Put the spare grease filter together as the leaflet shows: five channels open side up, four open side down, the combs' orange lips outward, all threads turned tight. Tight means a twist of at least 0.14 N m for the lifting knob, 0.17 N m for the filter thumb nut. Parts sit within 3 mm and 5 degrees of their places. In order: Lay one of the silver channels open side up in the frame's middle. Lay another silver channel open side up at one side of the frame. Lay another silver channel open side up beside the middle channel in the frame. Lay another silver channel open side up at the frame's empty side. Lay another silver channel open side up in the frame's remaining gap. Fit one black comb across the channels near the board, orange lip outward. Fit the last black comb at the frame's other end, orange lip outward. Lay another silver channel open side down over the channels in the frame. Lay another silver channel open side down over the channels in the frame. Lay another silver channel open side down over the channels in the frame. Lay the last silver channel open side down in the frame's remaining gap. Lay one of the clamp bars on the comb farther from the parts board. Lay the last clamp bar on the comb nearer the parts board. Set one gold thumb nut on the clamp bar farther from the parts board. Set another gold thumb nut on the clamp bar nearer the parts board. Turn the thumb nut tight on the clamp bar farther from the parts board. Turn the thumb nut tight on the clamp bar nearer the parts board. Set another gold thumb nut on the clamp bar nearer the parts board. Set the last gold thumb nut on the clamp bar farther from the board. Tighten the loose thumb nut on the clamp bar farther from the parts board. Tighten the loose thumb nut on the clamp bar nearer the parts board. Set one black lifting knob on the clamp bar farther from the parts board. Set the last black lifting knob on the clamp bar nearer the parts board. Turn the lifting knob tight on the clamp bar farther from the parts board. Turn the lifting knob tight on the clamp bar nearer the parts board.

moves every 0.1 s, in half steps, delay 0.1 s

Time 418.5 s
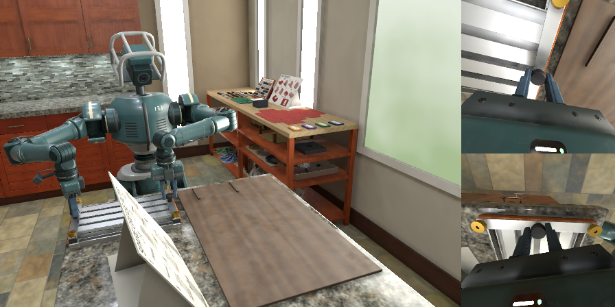C519 R363638506500600500451500587028e301595547 L439639531500600500597500525028e491581586

R503498501499604498500 L498498501500606500500
R503498501499598498500 L500498500500598500500
R503498501499562498500 L500498500501562502500
R503498501497522499500
R503498501497504499500 L500498500500504500500
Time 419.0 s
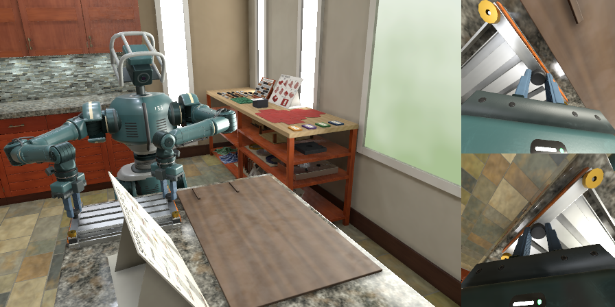C519 R363638506500600500525500597028e301596547 L439639531500600500587500451028e491582586

hold
hold
R503498501497498499512 L500498500500500500512
hold
hold
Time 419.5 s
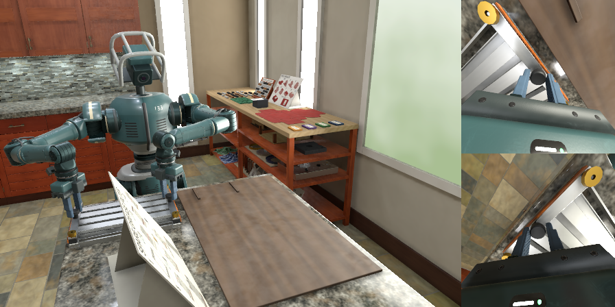C519 R364638506501600500525500597036e301596547 L439639531500600500587500450037e491582586

hold
R499502498500494500500 L500502500500492500500
R500500500500456500500 L500502500500456500500
R500500500500416500500 L500500500500418500500e501490502
R500500500500398500500e499488498 L500500500500398500500
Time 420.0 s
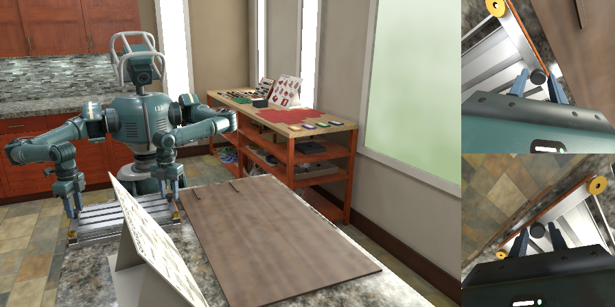C519 R364638506501600499503501600040e301596548 L439639531500600500595500470040e490582586

R500500500500396500500 L498498501500394500500
R500498500498394501500 L500500500501394502500
R500500500500394500500 L500500500501394502500
R500500500501394502500 L500500500500394500500
R500500500498394501500 L500500500500396500500
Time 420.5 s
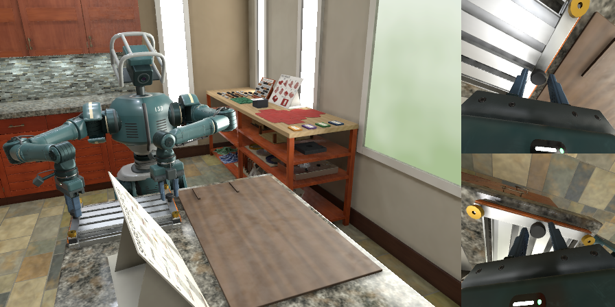C519 R364638506501600500419501559040e300595548 L439639531499600500578501563040e490581586

R500500500498394501500 L500500500500396500500
R500500500500396500500 L500500500500394500500
R502500499500396500500 L500500500500394500500
R500500500500394500500 L500500500500394500500
R500500500498394501500 L501500502500394500500e497488499
